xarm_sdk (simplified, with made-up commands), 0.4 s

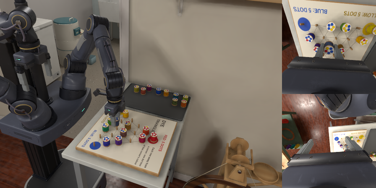R 220 -241 371, 0 0 -100, 0 100 0, 110. L 445 -62 105, 0 0 -100, 3 100 0, 32. Base. Camera 813 -786 791, -27 79 -55, 94 35 4
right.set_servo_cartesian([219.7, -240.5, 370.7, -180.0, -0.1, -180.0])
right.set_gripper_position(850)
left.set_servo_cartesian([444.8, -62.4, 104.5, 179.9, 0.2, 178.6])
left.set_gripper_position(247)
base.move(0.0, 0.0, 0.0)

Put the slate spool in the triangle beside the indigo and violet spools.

right.set_servo_cartesian([219.9, -240.3, 370.7, -180.0, 0.0, -180.0])
left.set_servo_cartesian([435.3, -87.0, 87.8, 179.9, 0.2, 178.1])
left.set_gripper_position(187)
